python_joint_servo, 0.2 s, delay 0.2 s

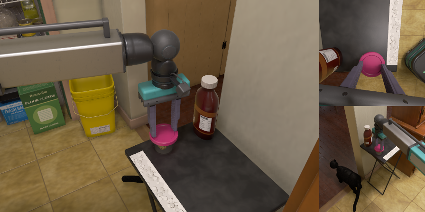R joints 59 89 233 0 -89 -97, 434 -648 770, 0 0 -100, -60 80 0, 56. Torso joints 536. Camera -152 -791 1343, 75 20 -63, 25 -97 0
arm.servo_j([1.037, 1.547, 0.233, 0.003, -1.548, -1.685])
arm.gripper.move(0.056)
torso.move(0.536)

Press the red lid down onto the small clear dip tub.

arm.servo_j([1.037, 1.521, 0.236, 0.003, -1.525, -1.685])
